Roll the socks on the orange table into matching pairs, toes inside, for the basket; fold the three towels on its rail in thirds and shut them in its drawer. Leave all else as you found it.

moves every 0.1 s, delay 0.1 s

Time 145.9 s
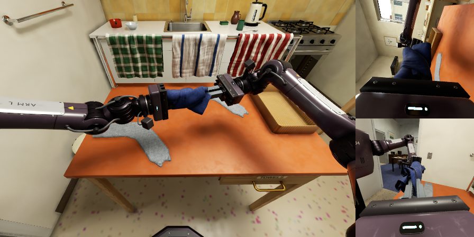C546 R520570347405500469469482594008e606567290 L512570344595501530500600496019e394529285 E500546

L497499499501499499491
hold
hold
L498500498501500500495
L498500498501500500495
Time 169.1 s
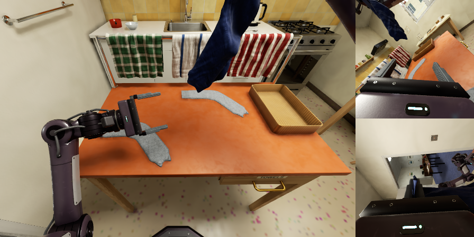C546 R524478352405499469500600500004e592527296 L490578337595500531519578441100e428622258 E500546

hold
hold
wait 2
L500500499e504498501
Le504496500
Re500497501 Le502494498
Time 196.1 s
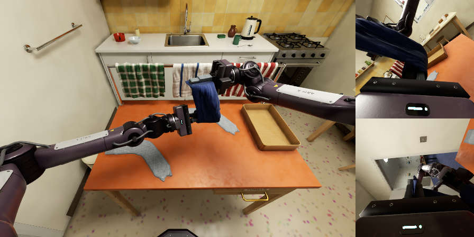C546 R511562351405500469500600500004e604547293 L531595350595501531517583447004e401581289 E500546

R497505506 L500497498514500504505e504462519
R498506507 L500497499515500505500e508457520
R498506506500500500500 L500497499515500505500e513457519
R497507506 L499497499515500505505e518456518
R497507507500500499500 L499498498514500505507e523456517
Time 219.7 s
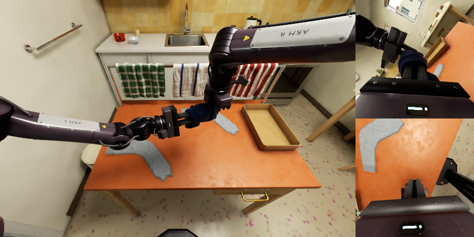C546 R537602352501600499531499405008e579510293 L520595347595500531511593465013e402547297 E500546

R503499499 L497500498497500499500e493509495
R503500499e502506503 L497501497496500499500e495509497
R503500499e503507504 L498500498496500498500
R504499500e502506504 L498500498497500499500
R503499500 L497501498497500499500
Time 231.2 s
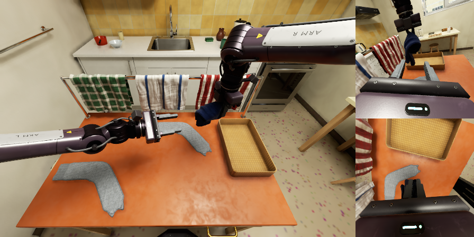C546 R547602355501600500531499405008e584512292 L502599342594514530524534409050e383553278 E500546

hold
hold
hold
hold
hold
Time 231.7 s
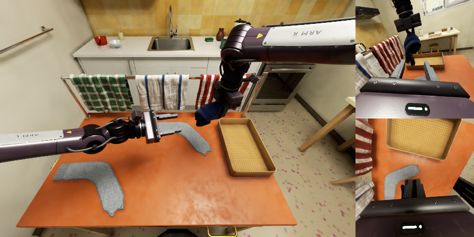C546 R547602355501600500531499405008e584512292 L502599342594514530524534409050e384553278 E500546

hold
hold
hold
R512503497501501500500 L495501502495497502500
R524508496502503500500 L490503505489493503500
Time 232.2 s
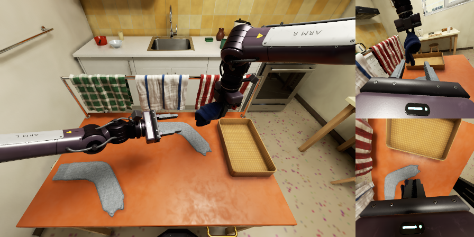C546 R547602355501600500531499405008e584512292 L502599342594514530524534409050e384553278 E500546

R529510495503503501500 L489504506487492504500
R528510494503503501500e525514494 L490506507487492505500
R527510495503503501500e524515494 L490506507487492504500
R525511496503503500500 L489507507487492504500
R523510496503503500500 L489507508487492504500
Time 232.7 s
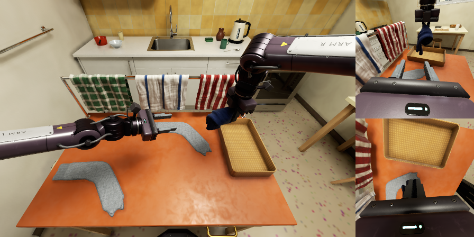C546 R560607353500600504526504403008e597517288 L496602346588528538536514408050e381550275 E500546

R522510496503504500500e517512493 L489507508487492504500
R522511496503504500500e518517494 L489507508487492504500
R522511496503503500500 L490508508487492504500
R521511497503503501500 L491509508487492504500
R519512497502503501500e513513494 L490509508487493505500
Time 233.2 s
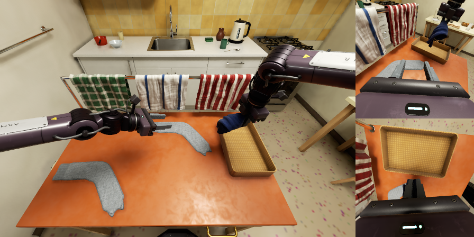C546 R573613352500600509520509402008e608523282 L490606351579545542549494413050e381547275 E500546

R517512497502503500500e513517495 L490509509487493505500
R517512498503503500500 L491509509487492504500
R515512498503503500500 L491510508487492504500
R514512498503503500500e508512495 L490510508487492504500
R513512499503503501500e509516495 L490510508488492504500e512492514
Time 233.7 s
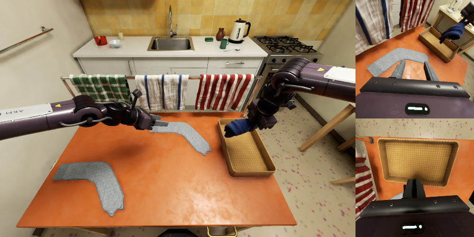C546 R582621351500599514514514402008e615530277 L485612356569561539562478425050e384544279 E500546

R512512499503504501500e507515497 L492510508488492504500
R512513499e504509498 L492510510490491505500
R511514499502503500500 L491512512494489506500
R510514499501503500500 L490513513495489506500
R509514499501503501500 L490514513495489506500
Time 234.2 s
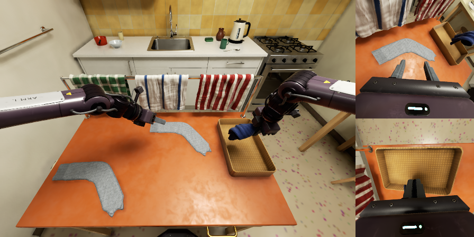C546 R589629351500598518508518402008e619536274 L480618362556574537576471442050e390541286 E500546

R509515499501503501500e504515499 L491515514495489506500
R509516499501503501500 L491516514495489506500
R508516499501503501500 L492516514495488506500
R506515499502502500500 L492515513495488506500
R504514499502502500500 L492513511495489506500
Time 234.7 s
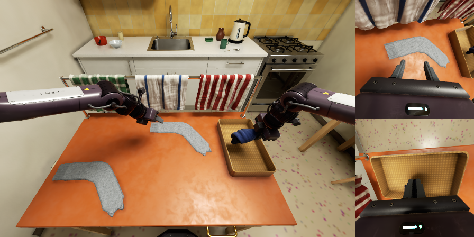C546 R594638351500598519502519402008e621542273 L476627370539583539590475463050e398541293 E500546

R502513499501503501500 L493512509496490505500
R501512501502502500500 L494510509497491505500
R499511504504501500500 L494509508498493506500
R498511507504500500500 L495509507499494506500
R499511510504500500500 L495509506500495505500
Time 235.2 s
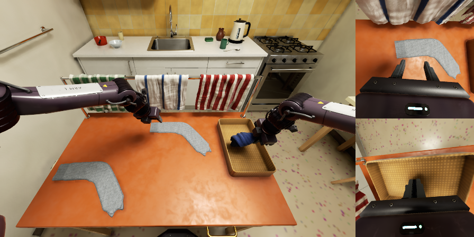C546 R596646352500597523499523403008e621545273 L472634376523590538597483482050e408542300 E500546

R499511513504500500500 L495508506500495505500
R499510515504500500500 L495507505499494506500
R499509516504500500500 L495507505499494506500
R499509516504500500500 L496507504499495505500
R499508514504500500500 L496506504499495505500
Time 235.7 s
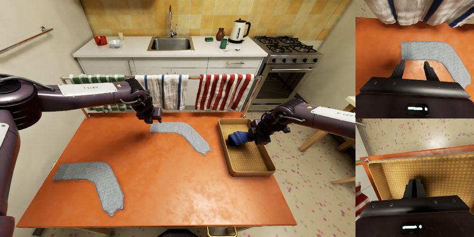C546 R596652360500595530499530405008e618548278 L470639380509592539600494492050e416544304 E500546

R499506513504500500500 L496505503499495505500
R499505512505500500500 L498505503
R499504512506500500500 L499505503500499501500
R499504511506500500500 L499505503
R499503511506500500500 L499506502
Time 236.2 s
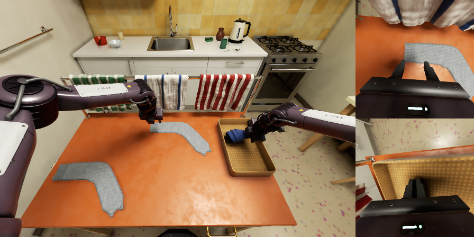C546 R596657368500593537499537407008e616552281 L469642383500593537600500499050e423546306 E500546

R499503510506500500500 L499505502
R499503510506500500500 L499505502
R499503510506500500500 L499505502
R500503509506500500500 L499505502
R500501509506500499500 L499504501
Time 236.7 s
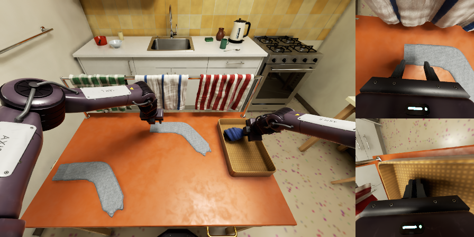C546 R596659375500588547499547412008e615554282 L469646385500593537600500499050e425548307 E500546

R499500508505500499500 L499503501
R498499505503500500500
hold
hold
R500499498
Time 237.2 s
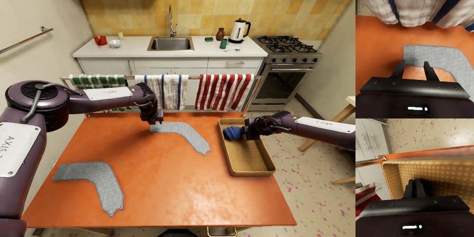C546 R596660378500585553500553415008e615556282 L469647386500593537600500499050e426549308 E500546

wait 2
R499499499 L498500498
R498499499 L497499498
hold
L499499499
hold
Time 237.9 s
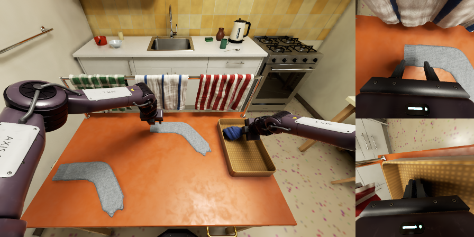C546 R596660378500585553500553415008e615556282 L469647386500593537600500499050e425549307 E500546

hold
R500499499499500500510
R500498498498500500522
R499497499497500500500
R500497499497500500537
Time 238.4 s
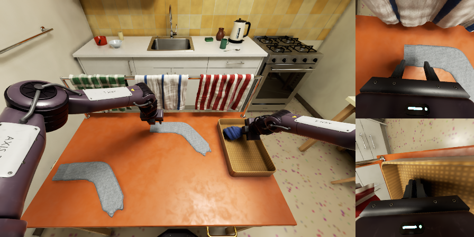C546 R596660378500586551500551414008e614556283 L469647386500593537600500499050e426549307 E500546

R500497498497500500500
R500497498497500500522
R500496498497501499500
R500496497496501499505
R500495496495500500500
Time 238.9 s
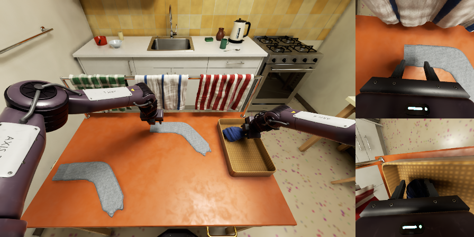C546 R596659378501589545499545411055e613555285 L469647386500593537600500499050e426549307 E500546

R500493496495500500500
R499489494495500500500
R499484492494500500503
R498478489493500500500e496485504
R497471487493500500500
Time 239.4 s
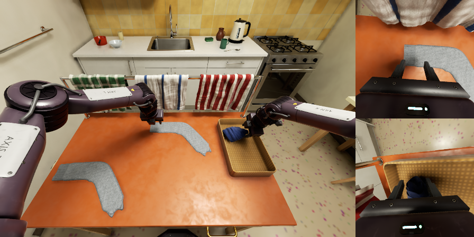C546 R597654375500593536499536407058e612552286 L469648386500593537600500499050e426549307 E500546

R497466484493500500500
R497465483494500500500
R498477489496500500500
R499492496498500500503
hold
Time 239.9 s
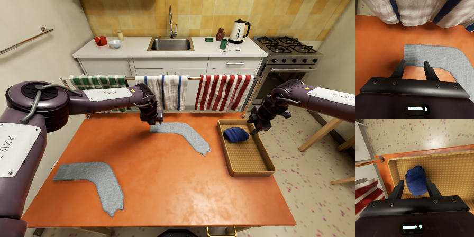C546 R596640369500597526499526403058e614544283 L469648386500593537600500499050e426550308 E500546

hold
hold
R499498498500500500503
hold
hold
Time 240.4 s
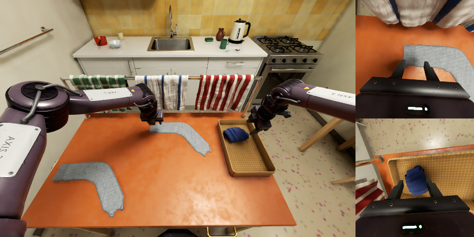C546 R596640369500597526499526403061e613543283 L469648386500593537600500499050e426550307 E500546

hold
hold
R483497492497495499495
R468495486493490498491
R462494485492488498500
R462496485492488498497
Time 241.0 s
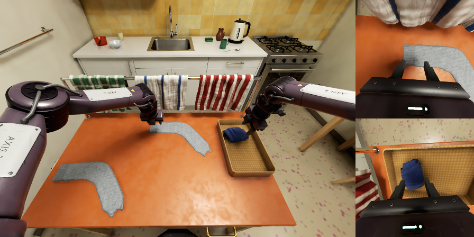C546 R587639366499598519509519402052e611542285 L469648386500593537600500499050e426550308 E500546

R464497486491489498500
R464498487491489499496
R465499489492489499500
R465499489492489498500
R465502491495489499500
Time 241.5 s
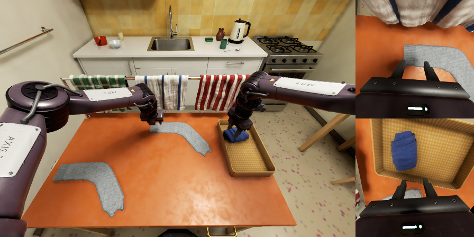C546 R568638359500600503530503405045e601540294 L469648386500593537600500499050e426550307 E500546

R465505493498490500495
R466510494500491500500
R466515495500491500500
R466521494500490500500
R466523495500490500496
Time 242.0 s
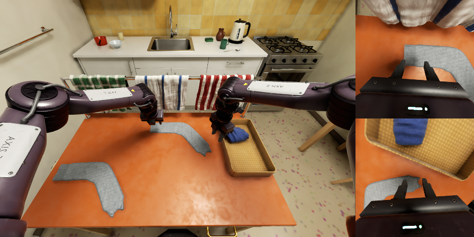C546 R549644356501600500548500412040e590541301 L469648386500593537600500499050e426550308 E500546

R466526497500490500500
R469526498501491500500
R481516498
R494504498
R501499498
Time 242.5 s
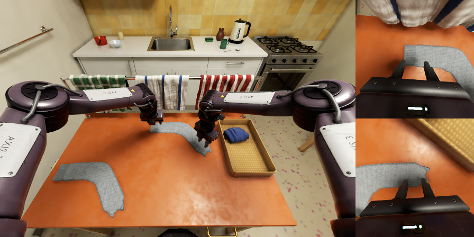C546 R535656355501600500560500420036e578548306 L469648386500593537600500499050e427550307 E500546

hold
R501499499
hold
hold
R500499499
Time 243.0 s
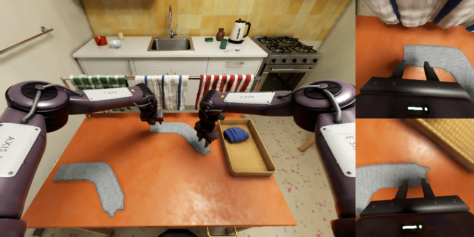C546 R535656355501600501560500420036e578549306 L469648386500593537600500499050e426550307 E500546

hold
hold
R500503499 L498505500500500500497
R500506500 L497512502500500500493
R500507500 L497515503
R499507500 L497514504500500500495
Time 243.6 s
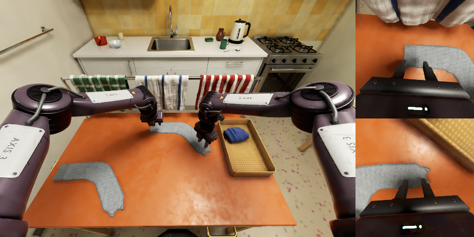C546 R535657356501600501560500420036e578550307 L468652387500593537600500499043e427552308 E500546

R499507499 L497513503
R499507499 L497513503501500500497
R499507499 L497514503
R499506499500499500500 L498512502
R500503499 L498507500
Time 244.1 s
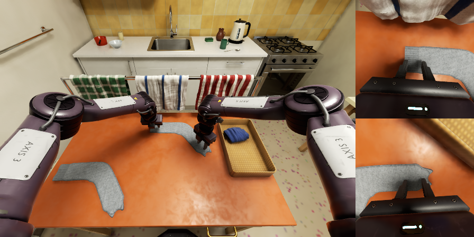C546 R534662356501600501560500420036e576552307 L467660389500593538600500499036e430557308 E500546

L499501500
hold
R500499498
L500499498
hold
hold
L500499498
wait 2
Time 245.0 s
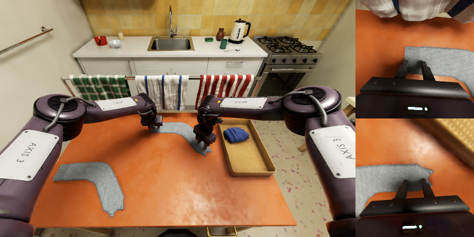C546 R534662356501600500560500420036e576553307 L467661389500593538600500499036e431559308 E500546

hold
R500500499 L500500499
R500501499 L500501499
R500502499 L500502499
R501502499 L500502500
R501502498 L500502500
R500502498 L500502500
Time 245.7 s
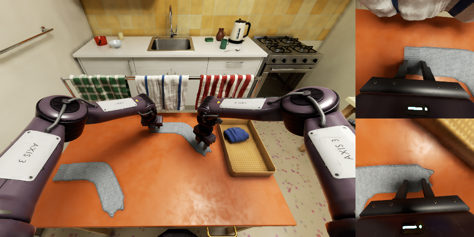C546 R534663356501600500560500420036e575553307 L467662390500593538600500499036e432560308 E500546

R500503499 L500502499
R500503499 L500501499
R500502498 L500501500
R500502499 L500501500
R500501499500500500495 L500502499500500500495
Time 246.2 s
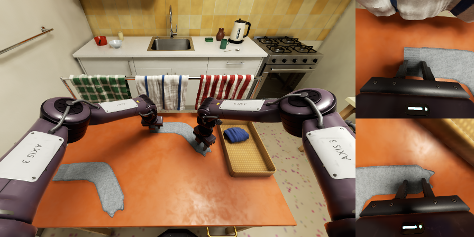C546 R534665356501600500560500420036e575555307 L467664391500593538600500499036e433561308 E500546

R500501498 L499502499
R500502498500500500493 L499501499500500500492
L500501499
L500502499
R500502499
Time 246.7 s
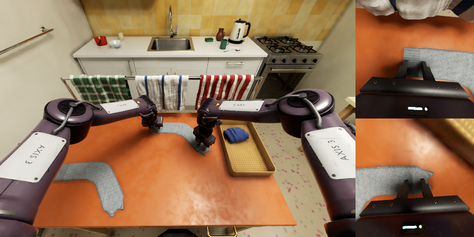C546 R534666356500600500560500420029e574555308 L467665391500593538600500499030e434562309 E500546

L499502499
hold
R500503499500500500495 L500503499500500500496
hold
R501503498
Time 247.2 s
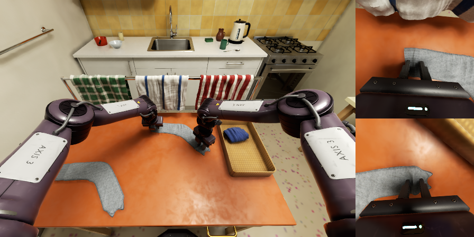C546 R534666357500600501560500420024e574555308 L467665392500593538600500499025e434563309 E500546

hold
R501503498500500500495 L500502499499500500494
hold
R501502498 L499503499500500500500
hold
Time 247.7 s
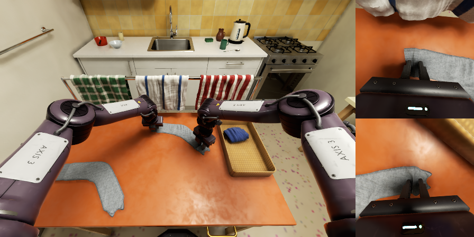C546 R534666357500600501560501420020e574555308 L467665392500593537600500499019e435563309 E500546

R500503498499500499494 L500503498500500500495
hold
R501502498500500500500
hold
R501503498500500500496 L499503498500500500495
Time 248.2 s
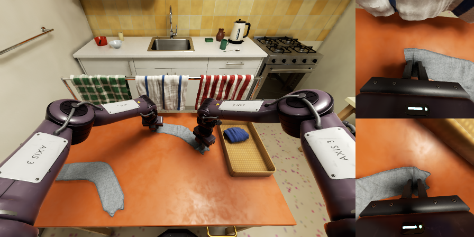C546 R534666357500600501560500420014e574555308 L467665392500593538600500499014e435563309 E500546

hold
hold
hold
R501503498499500500497 L499503498499500500497
hold
L500503498500500500503
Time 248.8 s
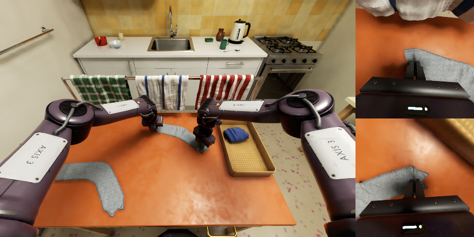C546 R534666357500600501560501420005e574555308 L467665392501593538600500499005e434563309 E500546

R501503498500500499500
R501502498500500499495 L499504498500500501495
hold
R501503498 L499503498
hold
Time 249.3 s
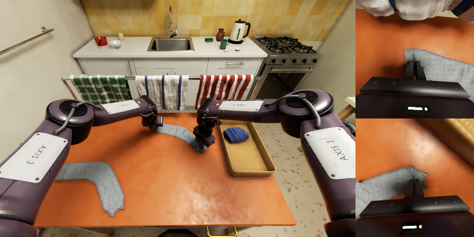C546 R534666357500600501560500420003e574555308 L467665392500592538600500499006e434563309 E500546

hold
hold
R501502498
L499504499
hold
R501503498 L499503498
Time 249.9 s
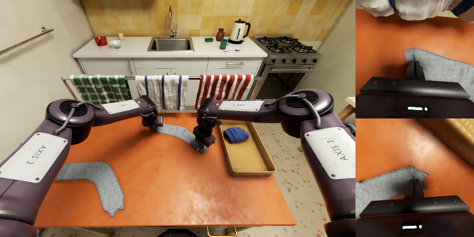C546 R534666357500600501560500420003e574555308 L467665392500592538600500499003e435563309 E500546

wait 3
R501502498
hold
hold
R500494498 L499495497
R500486497 L499487496
R500481497 L499481496
R499479496 L499479494
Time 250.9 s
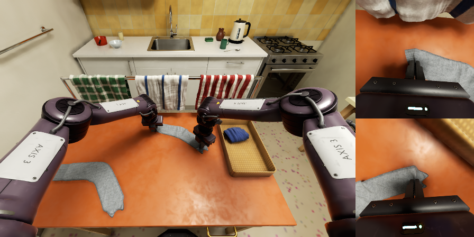C546 R534663356500600500560500420003e575553307 L467663391500593538600500499003e433560308 E500546

R499480495 L499479493
R499480496 L499480493499500500500
R499480495 L500481492497500499500
R498480493 L499481491495499500500
R498480490 L498480488493499500500
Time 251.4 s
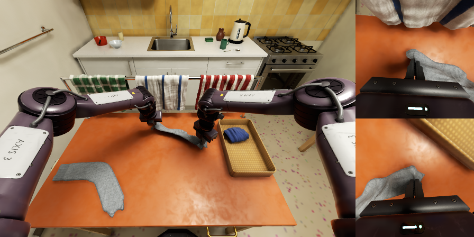C546 R533652354500600501560500420003e578547306 L467652388501593536600500499003e427553308 E500546

R498480488499501500500 L499480486493499500500
R497480486 L497480484493499500500
R496480483 L496480482493499500500
R496479482 L496480481494499500500
R497479480 L496480480494500500500
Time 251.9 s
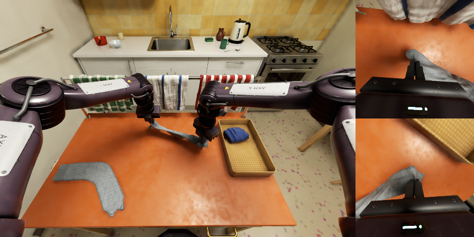C546 R531642348500600500560500420003e583540304 L465641381500597524600500501003e425546307 E500546

R496479478 L495480479493500500500
R496479476 L495479477493499500500
R496479474 L495479475493499500500
R495480475e504488494 L495480477493499500500
R497488484e501491496 L497488485
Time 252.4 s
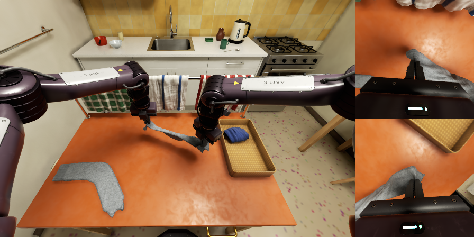C546 R529630336500600500560500420003e589534300 L463630370500599512600500502003e419539304 E500546

Re497497500
hold
hold
hold
hold
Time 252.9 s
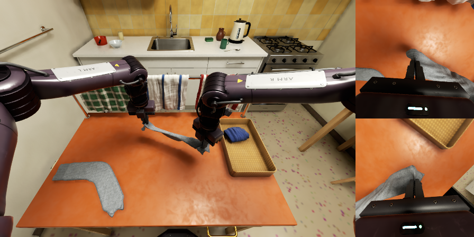C546 R528626333500600499559499420003e589531299 L462627366500600508600500503003e419537303 E500546

R500499497
R500499497
hold
hold
hold
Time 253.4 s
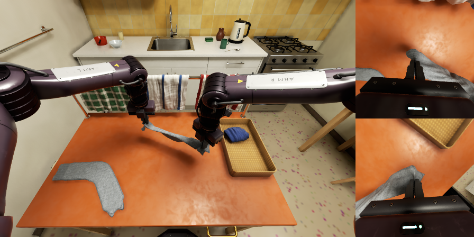C546 R528626332500600500560499420003e589531299 L462626366500600508600500503003e418537304 E500546

hold
hold
B499504500
B496513500
R499499498 L498499498 B493524500
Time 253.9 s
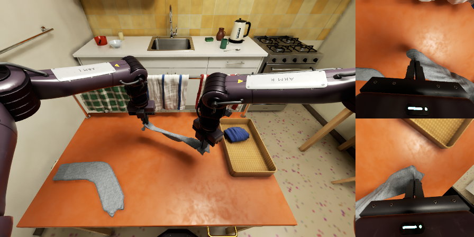C546 R528627332500600500560500420003e589531299 L462627366500600508600500503003e418537303 E500546

B490533500
B488541500
B486548500
B485554499
B483557499
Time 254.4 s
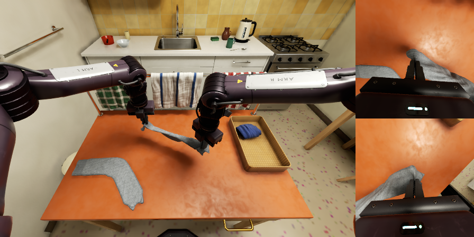C546 R528626332500600500560499420003e592531300 L462626366500600508600500503003e421537304 E500546

B483560499
B483560499
B483559499
B483557500
B484553500
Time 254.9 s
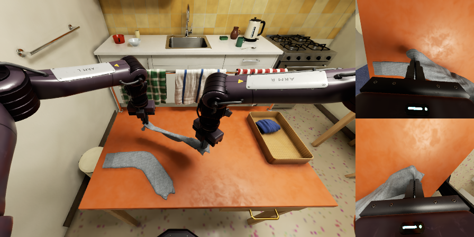C546 R529626332501600500559499420003e593531300 L462627366500600508600500503003e422537304 E500546

B486547500
B488540500
B491531500
B494522499
B497512499
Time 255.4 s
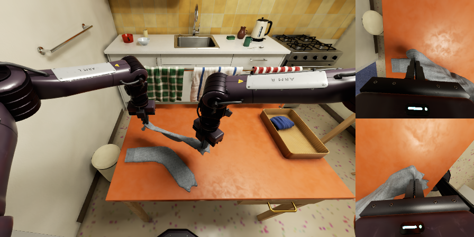C546 R529626332501600500560499420003e592531300 L463627367500600508600499503003e421537304 E500546

hold
hold
hold
hold
hold
